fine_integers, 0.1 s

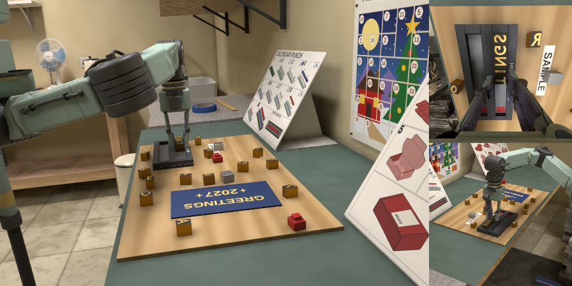R 603 140 907, 0 0 -100, 100 -1 0, 26. Camera 584 -831 1177, 12 95 -28, 99 -14 -7
60256,14010,90683,-22281,-22084,-11,2641

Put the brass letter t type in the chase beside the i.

60229,14015,90687,-22264,-22084,1,3992
